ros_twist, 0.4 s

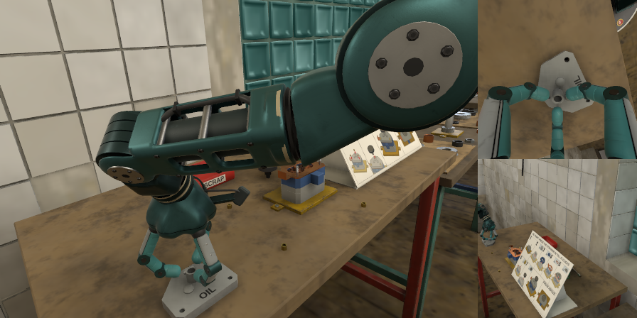R 465 227 27, -1 0 -100, -61 79 0, 30, tips 0 -23 136, 20 12 137, -21 12 136. Base. Camera 101 353 346, 79 -51 -34, -56 -83 -8

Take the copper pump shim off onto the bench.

twist: {linear: {x: 0.040, y: -0.119, z: 0.070}, angular: {x: 0.00, y: 0.00, z: 0.02}}
gripper: {position: 0.017}
thumb: {thumb_x: 0.000, thumb_y: 0.006, thumb_z: -0.001}
index: {index_x: -0.009, index_y: -0.005, index_z: -0.003}
middle: {middle_x: 0.007, middle_y: -0.005, middle_z: -0.003}
cmd_vel: {linear: {x: 0.000, y: 0.000}, angular: {z: 0.000}}
